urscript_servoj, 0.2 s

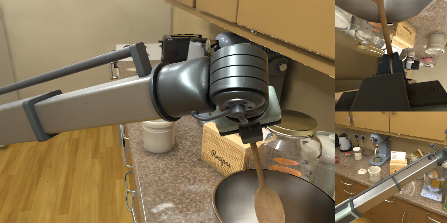R joints 40 111 247 247 51 -107 78, 855 -470 294, 43 60 -67, -90 30 -32, 10. Camera 608 -926 552, 18 89 -41, 98 -19 1
servoj([0.7027, 1.9299, 0.247, 0.247, 0.8868, -1.8649, 1.3541])
rq_move(227)

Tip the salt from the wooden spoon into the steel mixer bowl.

servoj([0.7323, 1.9075, 0.252, 0.252, 1.0048, -1.8585, 1.4330])
rq_move(255)
